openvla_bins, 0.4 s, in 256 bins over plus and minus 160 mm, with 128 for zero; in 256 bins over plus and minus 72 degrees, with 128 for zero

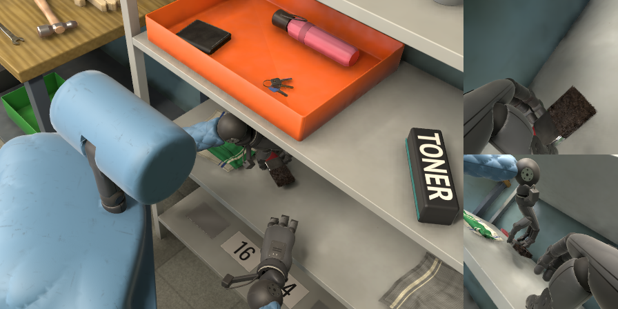R 107 198 1225, 17 8 98, 23 -97 4, 31, tips 17 23 123, 26 70 125, 6 70 125, -15 70 121. L 117 19 1399, 7 55 83, -92 35 -16, 43, tips 17 -16 124, 26 -76 125, 6 -76 125, -15 -69 121. Camera 1087, 2 -69 -73

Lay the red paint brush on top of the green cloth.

128 128 128 128 128 128 82 128 128 128 128 128 128 128 128 128 128 128 128 88 101 153 126 110 113 75 128 128 128 128 128 128 128 128 128 128 128 128
